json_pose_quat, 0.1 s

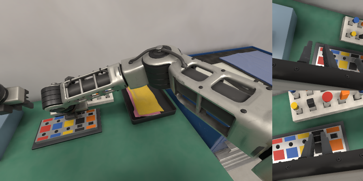R 532 82 61, 54 -3 -84, -5 -100 0, 17. L 562 254 120, 50 -2 -87, -5 -100 0, 28. Base. Head -20 40. Camera 120 -29 466, 72 -26 -64, -34 -94 0
{"right": {"position": [0.532, 0.082, 0.061], "rotation": [0.009, 0.959, -0.025, 0.281], "gripper": 0.017}, "left": {"position": [0.562, 0.254, 0.120], "rotation": [0.006, 0.966, -0.026, 0.257], "gripper": 0.028}, "base": [0.000, 0.000, 0.000], "head": [-0.350, 0.698]}

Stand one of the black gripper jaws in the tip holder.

{"right": {"position": [0.532, 0.082, 0.057], "rotation": [0.009, 0.959, -0.025, 0.282], "gripper": 0.000}}
